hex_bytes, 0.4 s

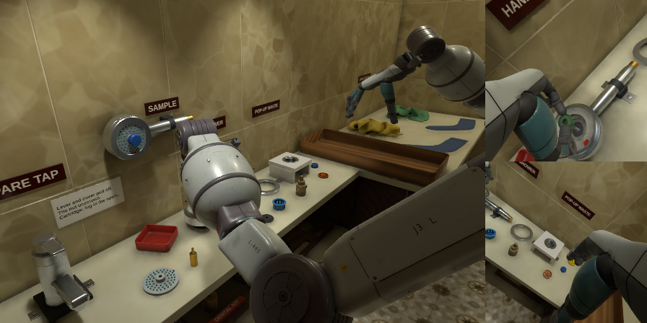R 418 284 1031, 0 100 0, -80 0 60, 119, tips 21 -14 152, 30 130 154, 6 130 155. L -135 468 821, 5 100 -4, 46 -6 -89, 10, tips 24 -36 133, 26 -77 136, 8 -55 80. Camera 1348, -1 39 92, 100 2 0

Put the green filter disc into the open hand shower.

8008008008008008000008008008008008008008008008007F97FA85C800800800FFF800800800800800800800800800
